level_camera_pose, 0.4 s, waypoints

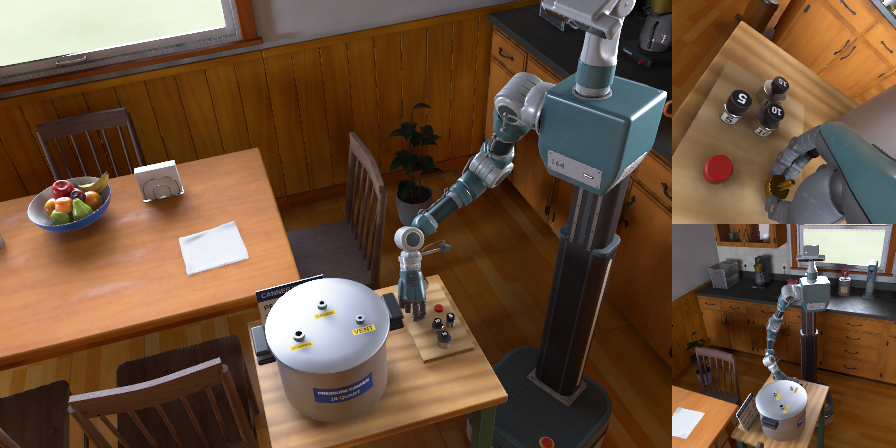R 120 1357 1225, -2 100 1, 1 1 -100, 19, tips 15 29 124, 24 62 125, 6 63 125, -10 40 63, -21 40 57. Base. Camera 2089, -6 63 77, 100 9 0
R530839556498600501501501400019t500500500i500500500m500500500r500500500l500500500 B500500500

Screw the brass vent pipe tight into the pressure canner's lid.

R530839556498600501501501400004t502523492i498489496m499489495r500500496l500500497
